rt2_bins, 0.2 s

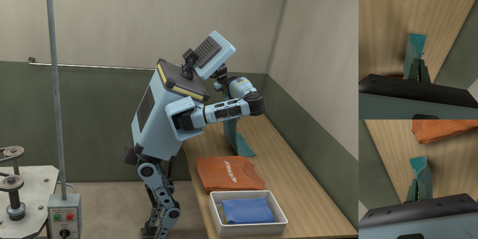R 410 -26 1108, 36 1 -93, -93 -1 -36, 4. L 413 193 1108, 37 -2 -93, 93 -2 37, 4. Base. Camera -372 -1667 1981, 22 85 -47, 97 -20 11

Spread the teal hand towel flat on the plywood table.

0 113 127 114 127 140 128 253 114 128 113 128 141 128 255 128 128 128
